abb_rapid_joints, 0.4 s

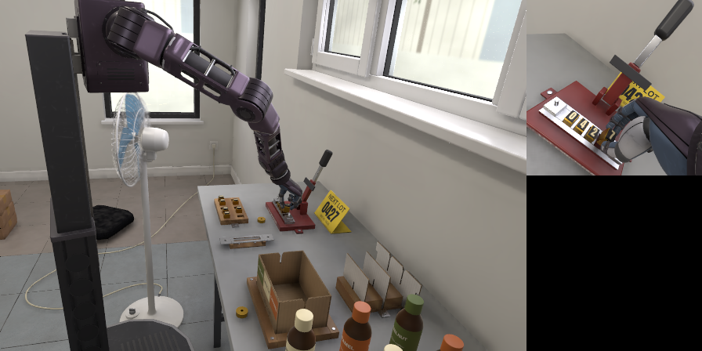R joints 64 28 -123 67 28 -32 110, 537 -170 64, -6 13 -99, 97 -24 -9, 16, tips 13 24 104, 20 53 105, 5 53 105, -8 34 48, -18 34 44. Torso joints 926. Base. Camera -94 -1102 612, 46 81 -37, 88 -47 6
MoveAbsJ [64.3,28.1,-123.2,66.5,27.9,-31.9,110.4], vmax, fine, tool0;
g_MoveTo 15.6;
Set_thumb [12.8,24.4,104.4];
Set_index [19.7,52.6,105.3];
Set_middle [5.4,52.5,105.5];
Set_ring [-8.3,33.9,47.9];
Set_little [-17.9,33.8,43.8];
Set_torso [925.9];
Set_base [0.0,0.0,0.0];

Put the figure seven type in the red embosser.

MoveAbsJ [63.0,27.0,-123.1,63.6,28.3,-30.4,109.8], vmax, fine, tool0;
g_MoveTo 0.7;
Set_thumb [13.7,36.2,100.4];
Set_index [18.8,46.3,103.5];
Set_middle [5.4,47.2,102.9];
Set_ring [-8.3,34.1,47.6];
Set_little [-17.6,33.8,43.8];
Set_base [-0.1,0.0,0.0];
